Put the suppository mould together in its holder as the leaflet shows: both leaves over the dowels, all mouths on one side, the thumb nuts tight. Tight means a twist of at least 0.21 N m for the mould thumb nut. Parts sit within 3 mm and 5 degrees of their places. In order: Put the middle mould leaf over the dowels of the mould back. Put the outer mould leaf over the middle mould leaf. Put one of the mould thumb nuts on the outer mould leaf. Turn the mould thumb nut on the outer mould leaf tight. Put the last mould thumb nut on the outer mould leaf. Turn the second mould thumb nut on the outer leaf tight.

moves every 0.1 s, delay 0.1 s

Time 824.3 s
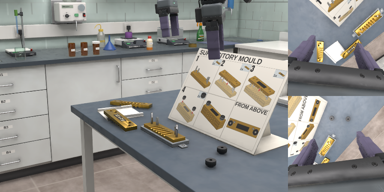C515 R544532492513599506471510405094e503422435 L521529597512599491459496409094e467437655

hold
L500501500
L499505499497501500500
L498511497494501499500
L497518496491502498500
L496525496488502498500
L495530498485501496500e477534522
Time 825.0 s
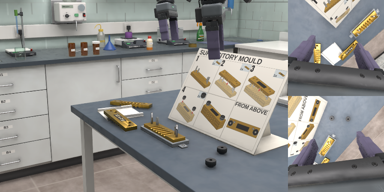C515 R544532492513599506471510405094e503422435 L521536595513597480457487411094e462444660

L493534501484501494500e468540526
L490537506484500492500e461542526
L487539511486498489500e455541525
L483540518488496488500e448539524
L477541526491494487500e443536521
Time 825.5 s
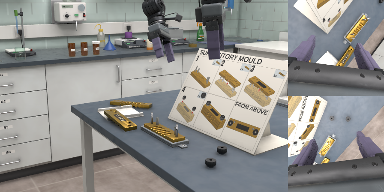C515 R544532492513599506471510405094e503422435 L516553597524587456454470416094e446462671

L472541533495493487500e440531518
L467539538498493487500e440526514
L463536541502492488500e441519511
L460532543505492490500e445512508
L459527541506493492500e451507505
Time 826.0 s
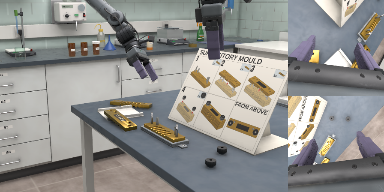C515 R544532492513599506471510405094e503422435 L500575616549575455458475413094e415477680

L462521536507494493500e458503503
L467516530507496495500e467501502
L475511522506497497500e476500501
L485506514504498498500
L494502505
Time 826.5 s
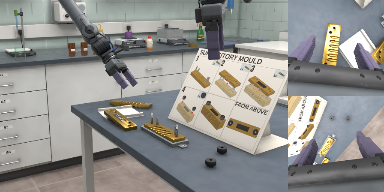C515 R544532492513599506471510405094e503422435 L480586635561573470465491407094e393479682

L499501501
hold
hold
L505514497501500503466
L510528494502501505500
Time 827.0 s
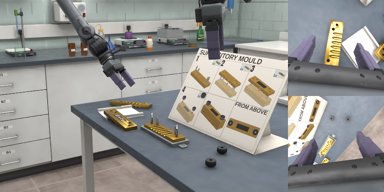C515 R544532492513599506471510405094e503422435 L479587636561574471465492407094e393479682

L510531492501501504500
L505528495501500503500
L501523497501500502500
L500517498
L500509500
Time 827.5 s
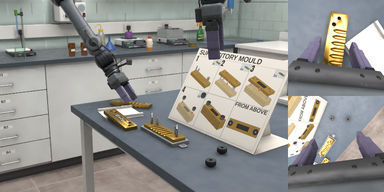C515 R544532492513599506471510405094e503422435 L483602633556578471465491407062e402488674

L500503500
hold
L500501499
L500501499500500500477
hold
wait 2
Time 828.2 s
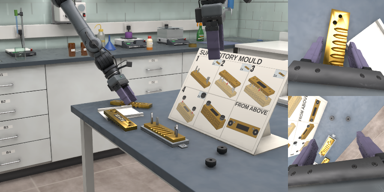C515 R544532492513599506471510405094e503422435 L482604633556578471464491407055e403489673

hold
hold
L500497500
L500485500501501500500
L501469498501502500500
L504458490500505499500
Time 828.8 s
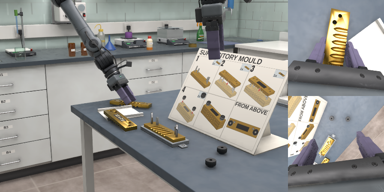C515 R544532492513599506471510405094e503422435 L482602633555579472464492407048e402488675

L505456482500508498500
L507468468500509498500
L509483456500509499500
L510493449500509499500
L510496450500508498500
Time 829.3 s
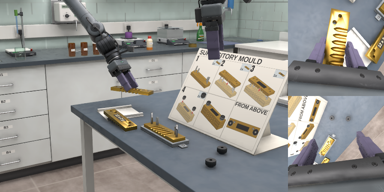C515 R544532492513599506471510405094e503422435 L484586619551579466452493413048e403482679

L509497452500508498500
L508497451500509499500e526512483
L509497451500509499500e528511481
L510497452500509499500
L508498452501509499500
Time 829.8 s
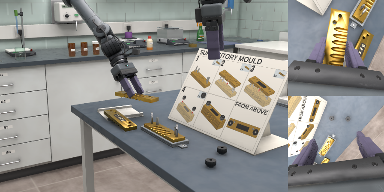C515 R544532492513599506471510405094e503422435 L490585589546578457436495423048e419490667

L508497451501509499500
L508497451500508499500
L508497452500508499500
L508497452500509498500
L509497451500509498500
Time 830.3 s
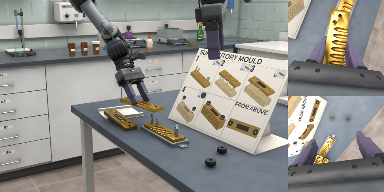C515 R544532492513599506471510405094e503422435 L494585561539578452424498435048e433496651

L508497451500508499500
L508497453500508499500
L507497458500508499500
L506497465500507499500
L504497479
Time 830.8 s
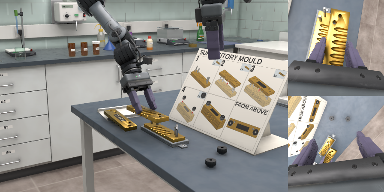C515 R544532492513599506471510405094e503422435 L498585537533578447415499447048e442497634

hold
hold
hold
hold
hold
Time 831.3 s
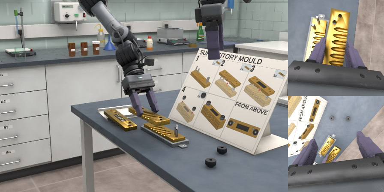C515 R544532492513599506471510405094e503422435 L499585532532578446414500449048e444497630

hold
L501498500
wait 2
L500497500
hold
L509498505
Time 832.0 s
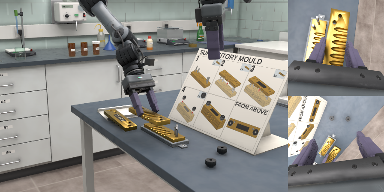C515 R544532492513599506471510405094e503422435 L499585532532578446414500449048e445497630

L524499514
L532501519
L528505518
L517506512
hold
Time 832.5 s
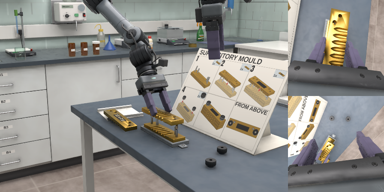C515 R544532492513599506471510405094e503422435 L512588539531578446414499449048e449494627

L502498501
hold
hold
L501499501
L501501501
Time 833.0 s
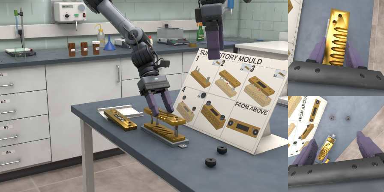C515 R544532492513599506471510405094e503422435 L512588540532578446414500449048e449494627

L500503500
L500503500
L500503500
L501503500
L500503500
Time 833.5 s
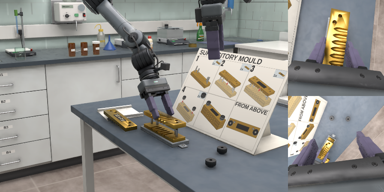C515 R544532492513599506471510405094e503422435 L512591540532578446414500449048e449495625

L500503500
L500504500
L500503500
L501503500
L501503500
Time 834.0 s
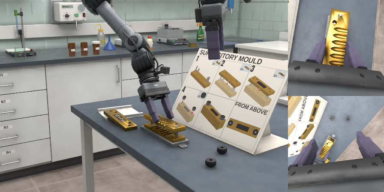C515 R544532492513599506471510405094e503422435 L512594540532578446414500449048e448496623

L500502500
L500502500
L500503500
L501503500
L501503500
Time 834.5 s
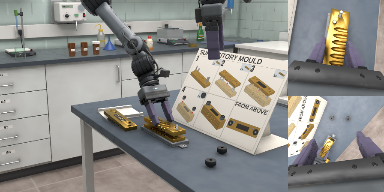C515 R544532492513599506471510405094e503422435 L512597540532578446414500449048e448497620

L500503500
L500503500
L500503500
L501502500
hold
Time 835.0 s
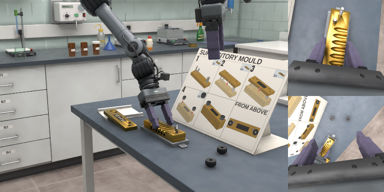C515 R544532492513599506471510405094e503422435 L512599540532578446414500449048e448497618

hold
L500498500
hold
hold
hold
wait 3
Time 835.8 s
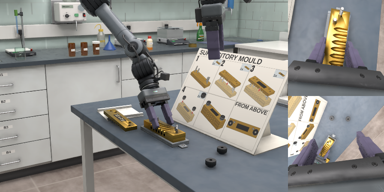C515 R544532492513599506471510405094e503422435 L512599540531578446414500449048e448497618

hold
L500498500500500500516
L500500500
hold
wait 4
L499492502
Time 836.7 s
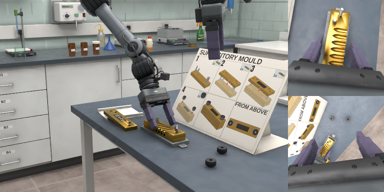C515 R544532492513599506471510405094e503422435 L512599540532578446414500449064e448497618

L497479505
L491472513
L480471521500500499500
L471478526
L465489530499500500500
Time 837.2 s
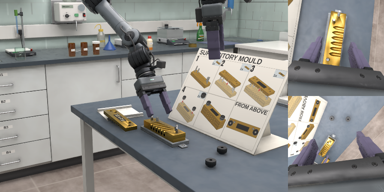C515 R544532492513599506471510405094e503422435 L506586547533578446414501449064e444494640

L463497531
L462500531499500499500
L463500531
L462500531499501499500
L463500532498501499500
